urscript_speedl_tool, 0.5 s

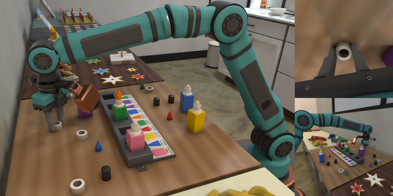R -287 438 690, 0 100 0, 40 0 92, 32. Base. Camera 454, 1 44 90, 100 -2 0

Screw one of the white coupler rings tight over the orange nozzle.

speedl(in_tool([-0.024, 0.013, -0.116, 0.00, 0.00, -0.21]), a=5)
rq_move(203)
set_base([0.000, 0.000, 0.000])
